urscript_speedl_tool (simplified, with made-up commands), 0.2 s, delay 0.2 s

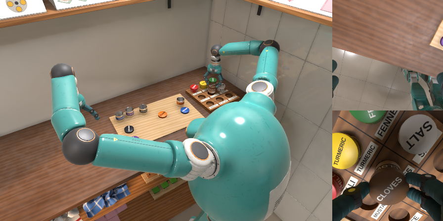R 291 843 1277, 0 100 0, 92 0 -39, 45, tips 0 -31 145, 12 30 146, -12 32 146. L -341 626 662, 0 100 0, 68 0 73, 126, tips 0 75 145, 12 -74 147, -12 -74 147. Base. Camera 938, -1 64 77, 100 1 0

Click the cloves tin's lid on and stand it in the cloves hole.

right: speedl(in_tool([0.001, -0.006, 0.011, 0.00, -0.16, 0.00]), a=5)
right: rq_move(193)
right: set_thumb([0.000, 0.000, 0.000])
right: set_index([0.000, 0.000, 0.000])
right: set_middle([0.000, 0.000, 0.000])
left: speedl(in_tool([0.000, 0.000, 0.000, 0.00, 0.00, 0.00]), a=5)
left: rq_move(0)
left: set_thumb([0.000, 0.000, 0.000])
left: set_index([0.000, 0.000, 0.000])
left: set_middle([0.000, 0.000, 0.000])
set_base([0.000, 0.000, 0.00])
